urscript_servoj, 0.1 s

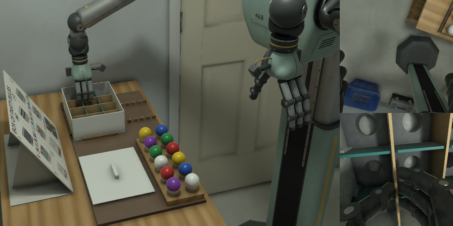R joints 72 61 -106 48 -58 20 7, 495 -614 79, 3 11 -99, 24 96 11, 0, tips 0 -9 145, 23 8 146, 0 7 146, -23 7 146. L joints 151 55 -130 130 -81 32 -115, 396 295 447, 0 0 -100, 0 -100 0, 126, tips 0 76 145, 23 -74 147, 0 -74 147, -23 -74 147. Torso joints 873. Base. Camera 1145 987 1014, -47 -72 -51, -84 55 0
servoj([1.2579, 1.0606, -1.8573, 0.8440, -1.0163, 0.3481, 0.1224]) # right
rq_move(255) # right
set_thumb([0.000, -0.009, 0.145]) # right
set_index([0.023, 0.008, 0.146]) # right
set_middle([0.000, 0.007, 0.146]) # right
set_ring([-0.023, 0.007, 0.146]) # right
servoj([2.6319, 0.9669, -2.2653, 2.2668, -1.4161, 0.5624, -2.0014]) # left
rq_move(0) # left
set_thumb([0.000, 0.076, 0.145]) # left
set_index([0.023, -0.074, 0.147]) # left
set_middle([0.000, -0.074, 0.147]) # left
set_ring([-0.023, -0.074, 0.147]) # left
set_torso([0.873])
set_base([0.000, 0.000, 0.0000])

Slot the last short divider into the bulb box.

servoj([1.2580, 1.0611, -1.8572, 0.8448, -1.0164, 0.3477, 0.1225]) # right
rq_move(254) # right
set_thumb([0.000, -0.009, 0.144]) # right
set_index([0.023, 0.009, 0.146]) # right
set_middle([0.000, 0.009, 0.147]) # right
set_ring([-0.023, 0.008, 0.146]) # right
set_base([0.000, 0.000, 0.0003])
